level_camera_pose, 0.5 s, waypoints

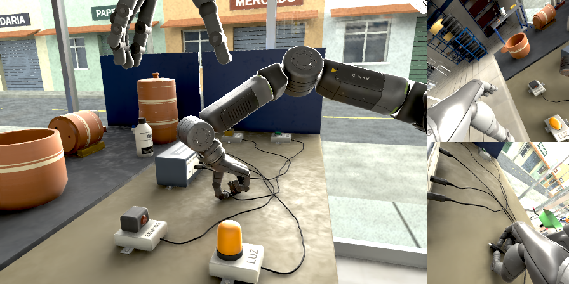R 35 355 735, 0 100 0, 84 0 54, 2, tips 17 34 107, 18 57 108, 7 44 74, -10 41 66, -21 40 59. L -46 -5 387, 0 100 0, 98 0 -22, 96, tips 15 12 123, 21 -106 124, 4 -106 125, -13 -107 122, -28 -104 102. Base. Camera 351, -1 26 96, 100 3 0
R509589434500600500584500554002t500500500i500500500m500500500r500500500l500500500 L489499347500600500598500478096t500500500i500500500m500500500r500500500l500500500 B500500500

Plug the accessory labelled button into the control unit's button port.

R509583436500600499584500555000t502511495i502491495m500500495r500500495l501500496 L488499347500600500598500478096 B500500501
